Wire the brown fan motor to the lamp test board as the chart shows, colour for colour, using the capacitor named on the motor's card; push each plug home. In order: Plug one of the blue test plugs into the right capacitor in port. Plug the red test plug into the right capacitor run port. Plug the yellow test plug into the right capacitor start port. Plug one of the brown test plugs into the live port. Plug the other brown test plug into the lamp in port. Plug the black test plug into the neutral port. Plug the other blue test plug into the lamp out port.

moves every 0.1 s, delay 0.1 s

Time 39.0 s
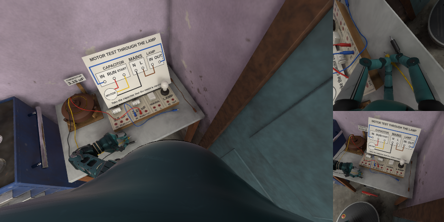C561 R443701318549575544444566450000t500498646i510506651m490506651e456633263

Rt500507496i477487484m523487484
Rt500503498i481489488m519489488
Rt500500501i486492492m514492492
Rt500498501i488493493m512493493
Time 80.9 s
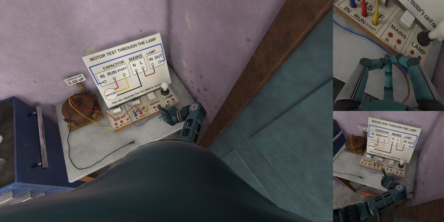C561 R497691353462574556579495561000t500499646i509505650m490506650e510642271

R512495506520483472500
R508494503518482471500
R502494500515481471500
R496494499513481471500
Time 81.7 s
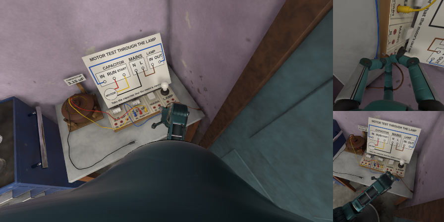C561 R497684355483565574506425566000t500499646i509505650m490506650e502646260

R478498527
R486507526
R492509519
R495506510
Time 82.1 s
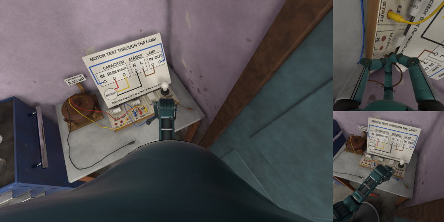C561 R489684365483562577493422562000t500499646i509505650m490506650e500644265

R498502504
hold
R500500500
hold
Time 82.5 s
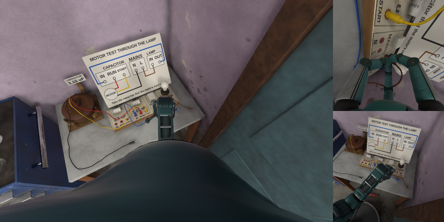C561 R488685367483562577494422562000t500499646i509505650m490506650e499644268

hold
R500503500499501501500
R500505499498501501500
R500506500498501501500i478487483
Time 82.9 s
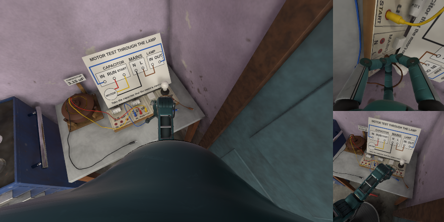C561 R488686366483562576495422562000t500499646i509505650m490506650e499644268

R500505500
R500505500
R500505500
R500505500
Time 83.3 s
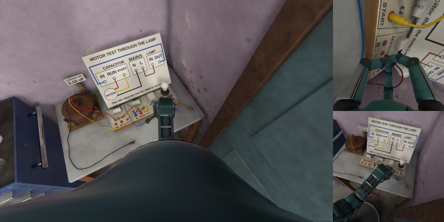C561 R488688366483563576496423564000t500499646i510505650m490506650e499644268

R500504500
R500504500
hold
hold
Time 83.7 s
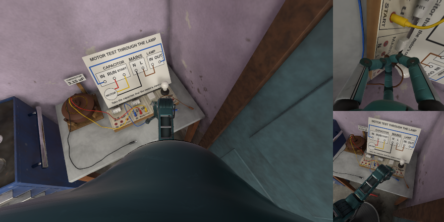C561 R488689367483563576496423563000t500499646i510506650m490506650e499644269

hold
hold
R500506500
R500509500
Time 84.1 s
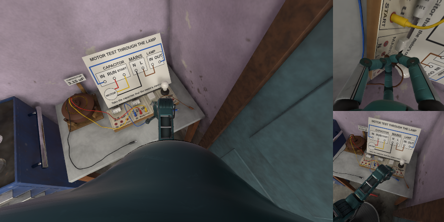C561 R488689367483563576496423563000t500499646i510506650m490506650e499644268

R500511500
R500511500
R500512500i477487483
R500513500
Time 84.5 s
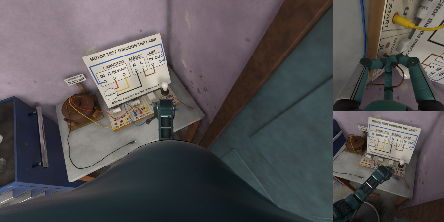C561 R488691368483562577496422562000t500500646i510506650m490506650e499644269

R500513499
R500512499
R500511499
hold
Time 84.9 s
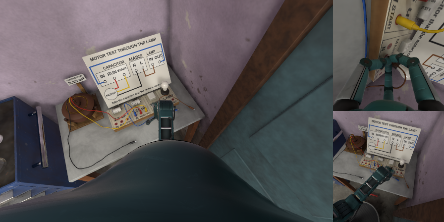C561 R488692367483562577496422562000t500500646i510506650m490506650e499644268

hold
hold
R500506500
R500505500t500502499i483490489m517490489
R500504500t500491504i495497497m505497497
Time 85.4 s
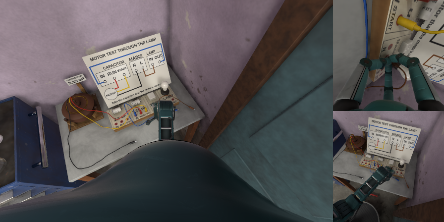C561 R488692367483562577496422562000t500499646i510506650m490506650e499644268

R500503500t500484507i504503502m496502502
R500502500t500485506i506503502m495503502
R500501501t500489504i507504503m494504503
R500501501t500488504m495503502
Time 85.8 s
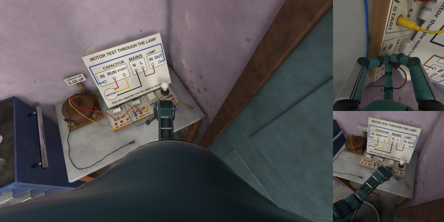C561 R488692367483563576496422563008t500492649i512507651m488507651e499644268

R500501499t500487505i502501501m498501501
R501496493t500487505
R503489487t500487504i499499499m501499499
R504478482t500488504
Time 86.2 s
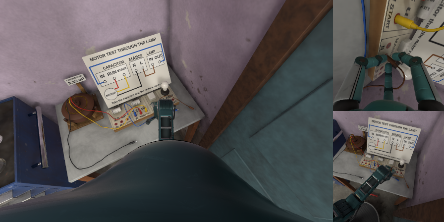C561 R489691366483563576496423563018t500486651i516509653m484509653e499644267

R504467481t500491502i501501499m499501499
R505459487501492494500t500501499m498501500
R506457495501483488500t500505498
R506466506500475483500t500506498
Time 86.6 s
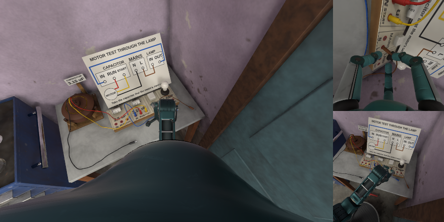C561 R490678359482563575491423563026t500474654i517510652m484509652e500645263

R505479514499472481500
R504488518498470479500
R502492518496470479500
R500493517494471480500
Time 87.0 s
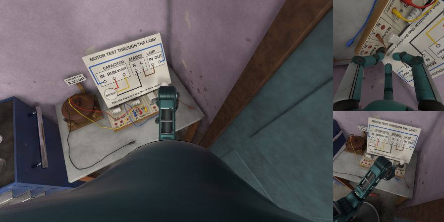C561 R492668363472570566450431552024t500479652i517510652m483510652e500642273

R498494516492471480500
R496495514490472480500
R495496512488473480500
R493497508485474480500
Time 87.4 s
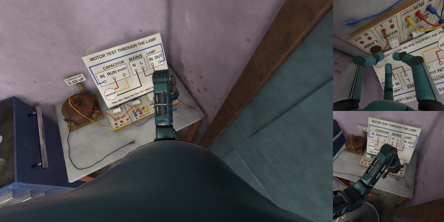C561 R492666369471584545416455530024t500480652i517510652m483510652e497636288

R492499505483475480500
R492507501481477480500
R492517499482479481500
R494530499487484485500
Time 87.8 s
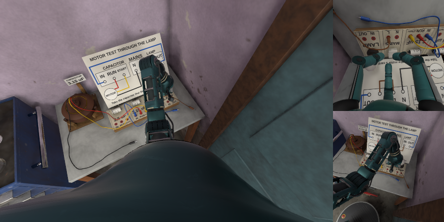C561 R489667370486598515401485503024t500480652i517510652m483510652e491627300

R496539499492490491500
R499538499497495496500
R500531499
R501521500
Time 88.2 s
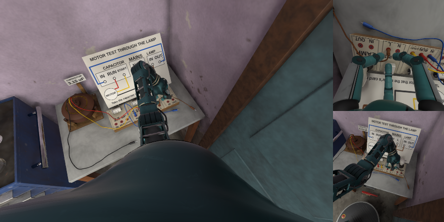C561 R488681369500600499401500487024t500480652i517510652m483510652e486623303

R500513500
R500506500
hold
hold
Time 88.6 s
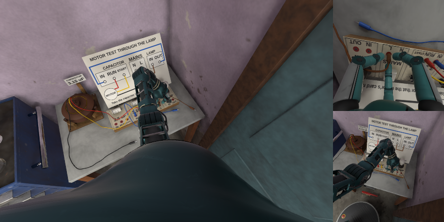C561 R488687370500600500401500487024t500480652i517510652m483510652e486623303

hold
Rt500505500i496498500m504498500
hold
Rt500505500m504498500
Rt500505500i496498500m504497500
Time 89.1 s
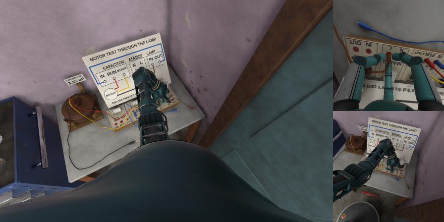C561 R488687369500600500401500487018t500483653i515509652m485509653e486623303

Rt500505500i496498500m504498500
Rt500505500i496498500m504497500
Rt500501500i496498500m502499500
Rt500509495i489493494m512493493
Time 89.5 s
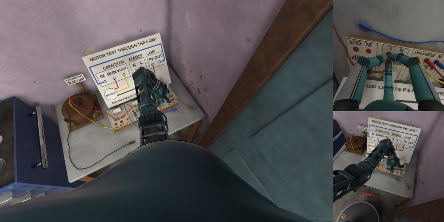C561 R488687369500600500401500487010t500488653i512507653m488507653e486623303

R499502500t500519489i477487484m523487484
R499503500t500526484i470483475m531482475
R500505500i471483477
R500507500t500524485
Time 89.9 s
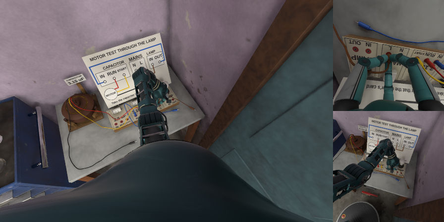C561 R488688370500600500401500487006t500490652i510506652m490506652e486623303

R500510500
R500512500499500500500
R500514499
R500514500
